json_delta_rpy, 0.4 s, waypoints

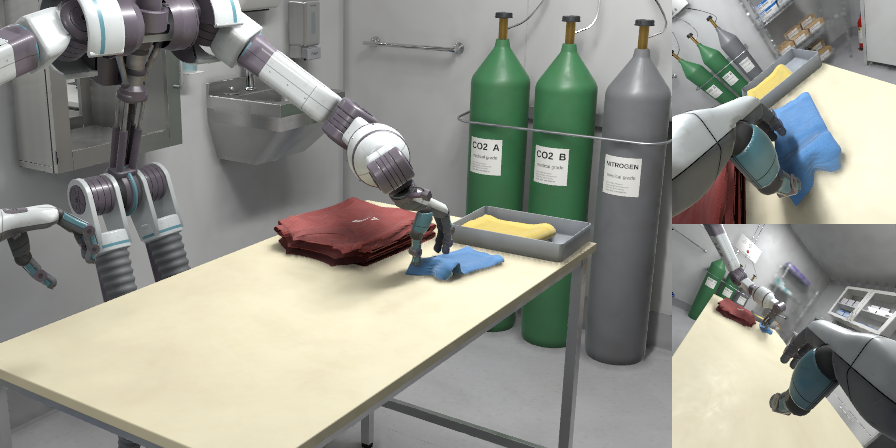R 577 -609 184, 18 46 -87, 30 81 50, 60, tips 21 18 153, 30 98 155, 6 98 155. L 776 233 43, 0 5 -100, -1 -100 -5, 80, tips 21 -8 153, 30 -108 154, 6 -108 155. Base. Camera 2035 -1505 764, -64 71 -29, 74 67 0

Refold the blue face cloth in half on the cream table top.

{"right": {"position": {"x": -0.5, "y": 0.7, "z": -0.3}, "rotation": {"roll": 0.2, "pitch": -0.1, "yaw": 0.2}, "thumb": {"thumb_x": 0.1, "thumb_y": 0.4, "thumb_z": 0.0}, "index": {"index_x": 0.0, "index_y": 0.2, "index_z": 0.0}, "middle": {"middle_x": 0.1, "middle_y": -0.5, "middle_z": -0.1}}, "left": {"position": {"x": -0.3, "y": -0.8, "z": -0.9}, "rotation": {"roll": 0.0, "pitch": 0.0, "yaw": -0.1}, "thumb": {"thumb_x": 0.2, "thumb_y": 0.3, "thumb_z": 0.0}, "index": {"index_x": 0.0, "index_y": -0.1, "index_z": 0.0}, "middle": {"middle_x": 0.1, "middle_y": 0.5, "middle_z": 0.0}}, "base": {"forward": 0.3, "left": -0.3, "turn_left": 0.0}}
